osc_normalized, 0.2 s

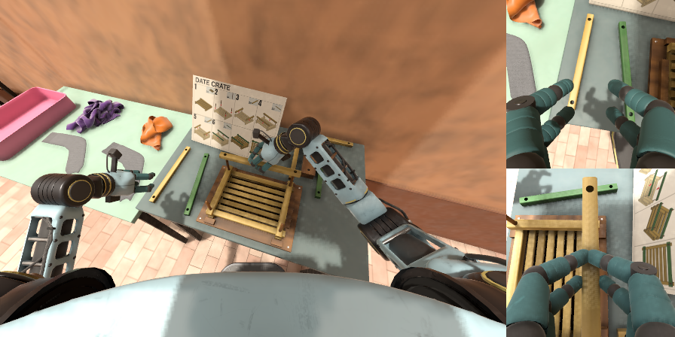R 481 -7 977, 17 56 -81, 96 -28 0, 0, tips 19 -7 127, 19 3 126, -19 16 130, -19 -16 130. L 401 360 985, 57 -9 -82, -15 -99 0, 37, tips 19 27 131, 19 -27 131, -19 -28 131, -19 27 131. Base. Head 0 57. Camera 122 1 1488, 54 0 -84, 0 -100 0

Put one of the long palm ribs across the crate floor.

[0.004, -0.001, -0.051, 0.000, 0.000, 0.000, 1.00, 0.000, 0.000, 0.000, 0.000, 0.000, 0.000, 0.000, 0.000, 0.000, 0.000, 0.000, 0.000, 0.000, 0.000, 0.000, 0.000, 0.000, 0.000, 0.33, 0.000, 0.000, 0.000, 0.000, 0.000, 0.000, 0.000, 0.000, 0.000, 0.000, 0.000, 0.000, 0.000, 0.000, 0.000, 0.000, 0.000]
